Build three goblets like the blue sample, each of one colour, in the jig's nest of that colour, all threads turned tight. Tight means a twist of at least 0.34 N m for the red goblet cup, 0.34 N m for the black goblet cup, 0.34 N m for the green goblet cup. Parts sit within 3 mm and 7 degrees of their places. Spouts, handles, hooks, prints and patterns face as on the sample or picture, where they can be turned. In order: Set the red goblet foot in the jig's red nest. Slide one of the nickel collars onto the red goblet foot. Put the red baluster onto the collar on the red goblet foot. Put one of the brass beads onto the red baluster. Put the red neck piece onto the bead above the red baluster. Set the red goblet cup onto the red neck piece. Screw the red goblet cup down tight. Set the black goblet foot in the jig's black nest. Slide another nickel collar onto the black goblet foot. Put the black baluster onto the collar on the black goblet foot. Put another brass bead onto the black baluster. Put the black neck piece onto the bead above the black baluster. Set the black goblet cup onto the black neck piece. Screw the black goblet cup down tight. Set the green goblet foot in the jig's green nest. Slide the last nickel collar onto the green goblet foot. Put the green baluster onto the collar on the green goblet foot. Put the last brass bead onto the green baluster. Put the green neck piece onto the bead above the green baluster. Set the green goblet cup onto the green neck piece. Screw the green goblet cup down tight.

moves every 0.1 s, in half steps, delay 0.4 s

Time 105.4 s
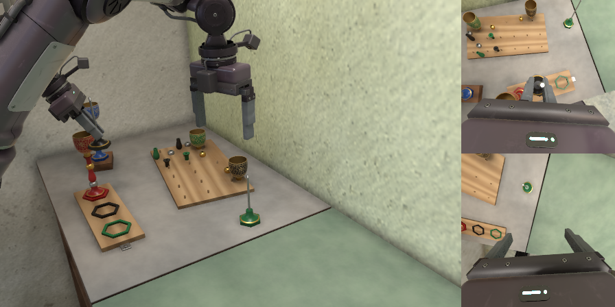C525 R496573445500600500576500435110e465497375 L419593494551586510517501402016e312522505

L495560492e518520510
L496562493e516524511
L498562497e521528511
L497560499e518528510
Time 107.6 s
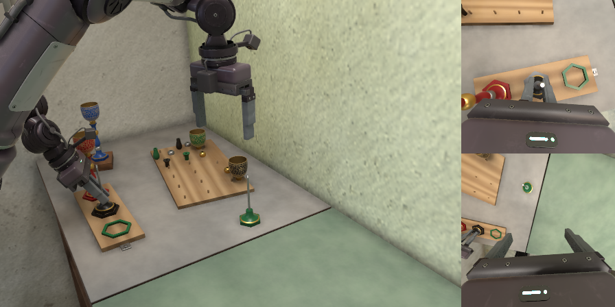C525 R496573445500600500576500435110e465497375 L417632488550586511522500403016e322537511

hold
hold
hold
hold
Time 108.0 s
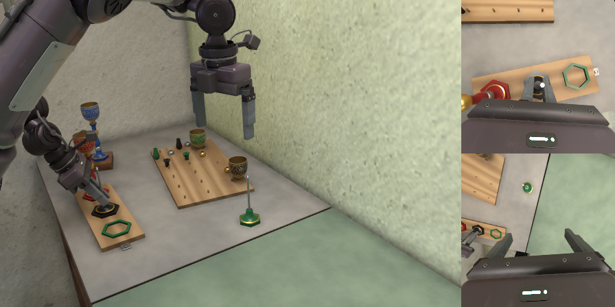C525 R496573445500600500576500435110e465497375 L417633488550586511522500402016e323538511

L500500500
hold
hold
L499500498500502500516
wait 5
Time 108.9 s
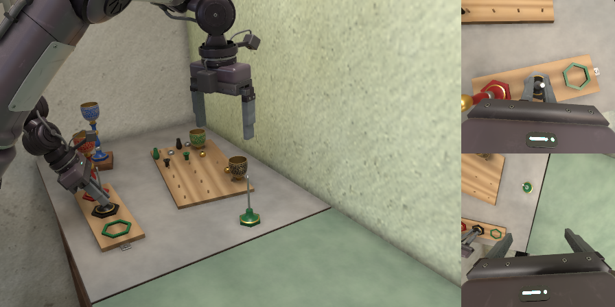C525 R496573445500600500576500435110e465497375 L417633488550586511522500402016e322538511

hold
hold
hold
L497476499
